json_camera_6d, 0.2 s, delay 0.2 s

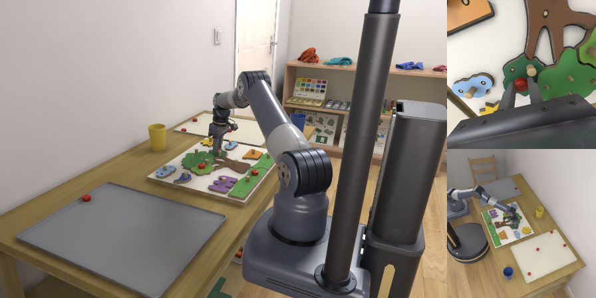R -29 -1 1499, -11 90 43, -47 34 -82, 27. Base. Camera 1449, 1 -92 -39
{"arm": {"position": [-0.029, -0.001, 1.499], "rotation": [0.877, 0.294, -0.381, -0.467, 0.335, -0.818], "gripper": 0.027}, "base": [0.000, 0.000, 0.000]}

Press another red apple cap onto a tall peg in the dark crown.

{"arm": {"position": [-0.030, -0.001, 1.499], "rotation": [0.877, 0.293, -0.381, -0.467, 0.334, -0.819], "gripper": 0.042}, "base": [0.000, 0.000, 0.000]}
